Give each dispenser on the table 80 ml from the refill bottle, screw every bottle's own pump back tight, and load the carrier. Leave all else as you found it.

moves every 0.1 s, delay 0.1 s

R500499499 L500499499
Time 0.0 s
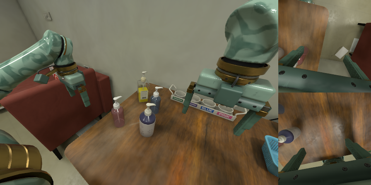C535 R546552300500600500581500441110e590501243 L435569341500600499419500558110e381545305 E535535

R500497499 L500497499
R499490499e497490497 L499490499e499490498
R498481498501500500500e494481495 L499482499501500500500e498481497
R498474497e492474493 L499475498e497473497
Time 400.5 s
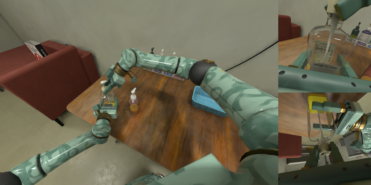C548 R453594345433570476534501406031e558556330 L456620350498514599600500502072e405595250 E480548

R502503498
hold
R500504498
R500504498
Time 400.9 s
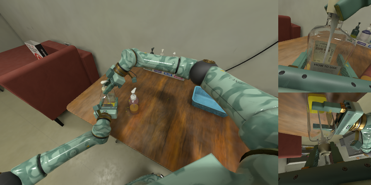C548 R454594345433570476534501406031e558556330 L457619350498513599600500502072e405595250 E480548

R500503498
R499503498
hold
R499504499
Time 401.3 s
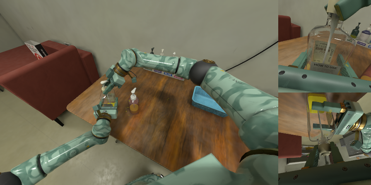C548 R453594344433570477534501406031e558556330 L456619350498513599600500502072e405595250 E480548

R498504499
R498503500
hold
R499503500
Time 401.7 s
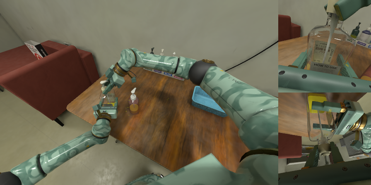C548 R453594345433570476534500406031e557556330 L456619350498514599600499502072e404595250 E480548

R500503500
R501503501
hold
R502503501
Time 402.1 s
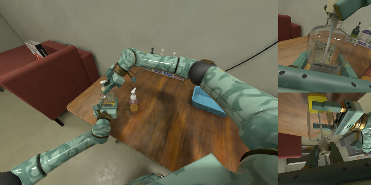C548 R453594345433570476534500406031e557556330 L456620350498514599600500502072e405595250 E480548

R503503501
R503504500
R503503499
R500500500
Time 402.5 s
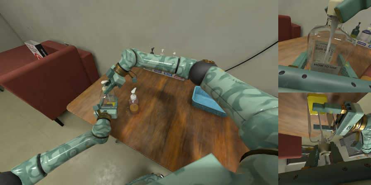C548 R454595345433570476534500406031e558557330 L457619350498514599600500502072e405595250 E480548

R500500500
R500502500
R501503499
R500504500
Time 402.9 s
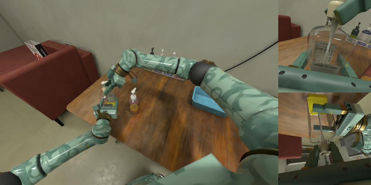C548 R454596345433570476534500406031e558557330 L457619350498514599600500502072e405595250 E480548

R500503500500500499500
R500503500
R501503500499500499500
R501504499
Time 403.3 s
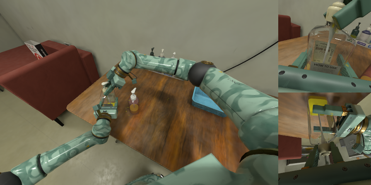C548 R454597345433570476534500406031e557558330 L457619350498514599600500502072e405595250 E480548

R501505499499500500500
hold
R500504499
hold
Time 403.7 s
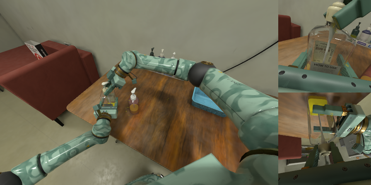C548 R454597345433570475534500406031e557558330 L456620350498514599600500502072e405595250 E480548

R500503499500500499500
hold
R500500500500500500500 L500500500500500500500
hold
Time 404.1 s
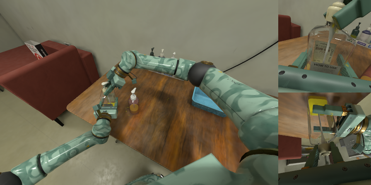C548 R454597345433570476534500406031e557558330 L456619350498514599600500502072e405595250 E480548

hold
hold
hold
hold
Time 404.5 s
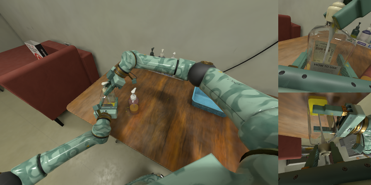C548 R454597345433570475534500406031e557558330 L456619350498514599600500502072e405595250 E480548

hold
hold
R500500500500500500540
R500500500500500500540
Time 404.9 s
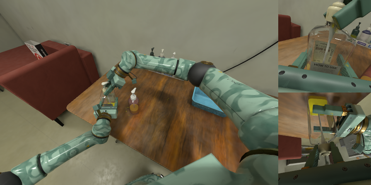C548 R454597345433570475534500406031e557558330 L456620350498514599600500502072e405595250 E480548

R500499499500500500525
hold
hold
hold
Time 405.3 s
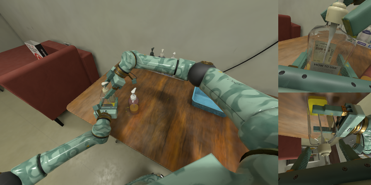C548 R454597345433570475534499406077e557558330 L456620350498514599600500502072e405595250 E480548

hold
R500500500501499499500
R500500500502497497500
R500500499505492490500
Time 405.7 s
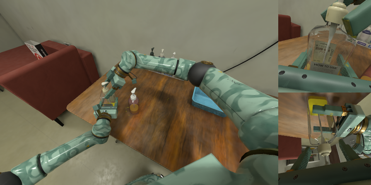C548 R454597345434571475534500406077e557557330 L456620350498514599600500502072e405595250 E480548

R501501499509486483500
R501501500514481477500
R502500501518478473500
R502499501521477473500
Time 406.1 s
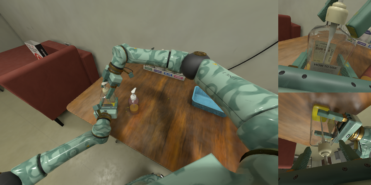C548 R454598345455586475551502414077e546547331 L456620350498514599600500502072e405595250 E480548

R502498502521477475500
R502498502518481480500
R502498502513487486500
R502499501508493492500
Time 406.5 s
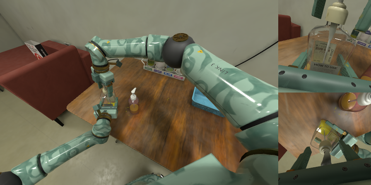C548 R455597346495600495577501436077e525532325 L457620351498514599600499502072e405595250 E480548

R501500500503497497460
R500500499500499499460
R500500499500500500465
hold
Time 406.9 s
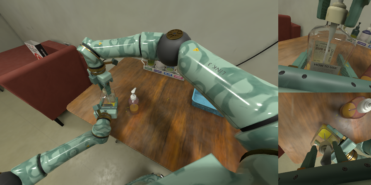C548 R455597346500600499580499440031e523532324 L456619351498514599600499502072e405595250 E480548

hold
hold
R499500500500522500500
R499500500501545500490
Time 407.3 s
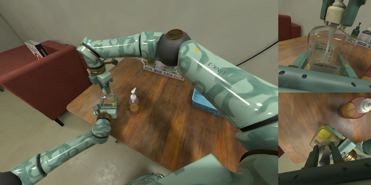C548 R455597346500600500578500437031e523532324 L456619351498514599600499502072e405595250 E480548

R499500500501555500500
R499500500501556500500
R499500500501556500500
R500500500501556500500
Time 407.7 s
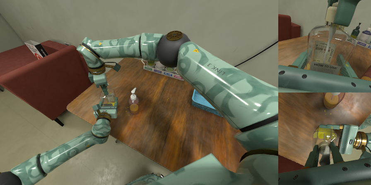C548 R455597346500600499512499401031e524533324 L456619351498514599600499502072e405595250 E480548

R500500500501557500500
R500500500501556500500
R499500500501555499500
R499500500500555499500
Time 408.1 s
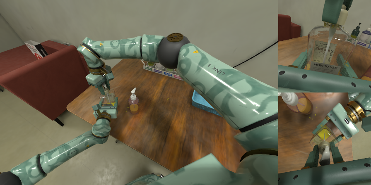C548 R455597346499600500436499423031e524535325 L456619351498514599600499502072e405595250 E480548

R500500500500555499500
R500500499501556500500e501508501
R500500499500556500500
R500500499500555500500
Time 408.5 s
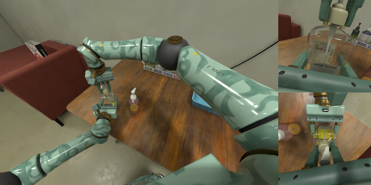C548 R455597346500600500400500493031e525537325 L456619351498514599600498502072e405595250 E480548

R499500500500555500500
R499500499500556500500
R499500499500556500500
R499500499499556500500
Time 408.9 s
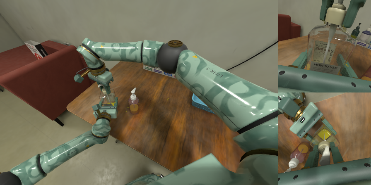C548 R455598346500600501419500559031e525539325 L456619351498514599600498502072e405595250 E480548

R499500500499555500500
R499500499500555501500
R499500499500556501500
R499500499500552501540
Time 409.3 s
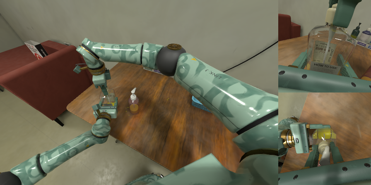C548 R455598346501600501486499599031e525541325 L456619351498514599600498502072e405595250 E480548

R499500500499533501540
R499500500499513501534
hold
R501499499500500500500
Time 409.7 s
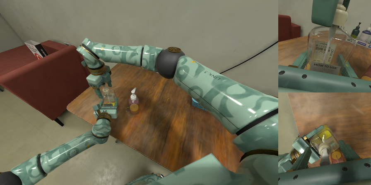C548 R455598346500600500535500593077e525543325 L456620350498514599600500502072e405595250 E480548

hold
hold
hold
R500500500500478500500
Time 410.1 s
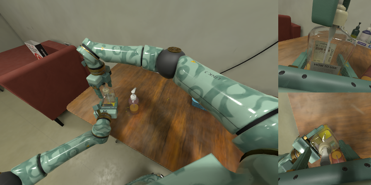C548 R455598346500600500536500593077e525543325 L456620350498514599600500502072e405595250 E480548

R500500500500456500500
R500499499500447500500
R500499499500446500500
R501500500499446500500
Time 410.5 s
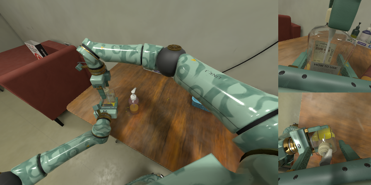C548 R455598346500600500487500599077e525541325 L456620350498514599600500502072e405595250 E480548

R500500500499446500500e500497499
R500499500500445500500
R500499499500445500500
R501500499500446500500
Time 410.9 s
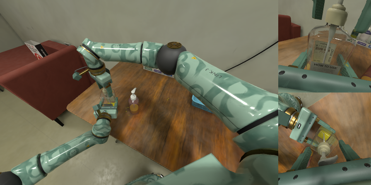C548 R455598346500600500415500552077e524539325 L456620351498514599600500502072e405595250 E480548

R500500500500446500500
R500499500500446500500
R500499500499446500500
R500499500499446500500
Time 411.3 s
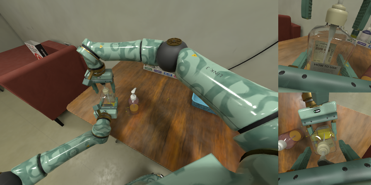C548 R455598346500600500403500476077e524536325 L456620351498514599600500502072e405595250 E480548

R501500500500446500500
R500500499500446501500
R501499499499446501500
R500499500499446500500
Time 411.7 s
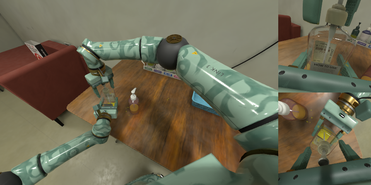C548 R455598346500600500440500420077e524535325 L456620351498514599600500502072e405595250 E480548

R500499500500446500500
R500500499500446500500
R501500500500445500500
R500499500499446500500
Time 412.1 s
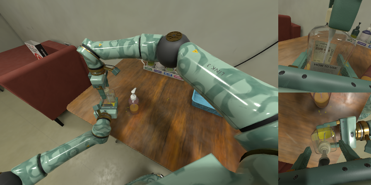C548 R455598346500600500524500403077e523532324 L456620351498514599600500502072e405595250 E480548

R500499500499446500500
R501500500499446500500
R501500500500446501500
R500499500500446501500
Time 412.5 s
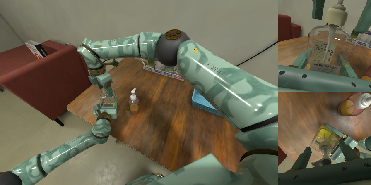C548 R455598346500600500580500440077e523531324 L456620351498514599600500502072e405595250 E480548

R500499499500446500500e500500500
R500499499500446500500
R501500500499449500500
R501499500500468500500
